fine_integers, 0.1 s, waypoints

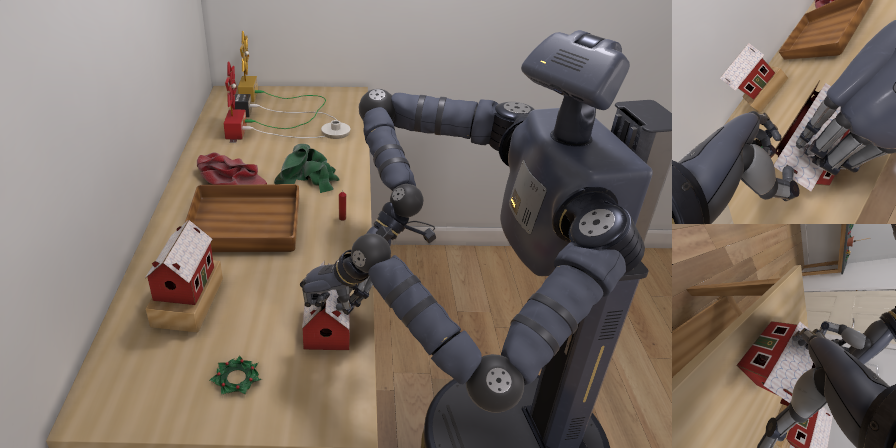R 496 -26 97, 62 -29 -73, 25 95 -17, 96, tips 15 -36 106, 21 129 107, 4 130 108, -13 130 105, -31 124 85. L 560 78 116, 1 0 -100, -79 62 -1, 27, tips 16 -18 106, 16 -76 107, 6 -43 74, -10 -40 66, -21 -39 60. Base. Camera 679 1046 1022, -12 -81 -58, -99 15 -1
49562,-2590,9748,2256,24052,-3251,9600,1546,-3577,10637,2120,12931,10727,410,13036,10831,-1289,13024,10472,-3075,12391,8484,55953,7773,11579,-13754,28194,-93,2697,1625,-1753,10645,1624,-7550,10719,606,-4348,7435,-966,-4003,6580,-2147,-3912,6008,0,0,0

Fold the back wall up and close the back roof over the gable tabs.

49527,-2625,9805,2272,24054,-3286,9600,1562,-3501,10719,2114,12912,10727,453,13044,10787,-1283,13025,10463,-3115,12444,8392,55585,7872,11179,-13781,28212,-68,2721,1558,-1713,10650,1630,-7588,10736,699,-4344,7440,-976,-3996,6596,-2131,-3907,5964,17,0,0
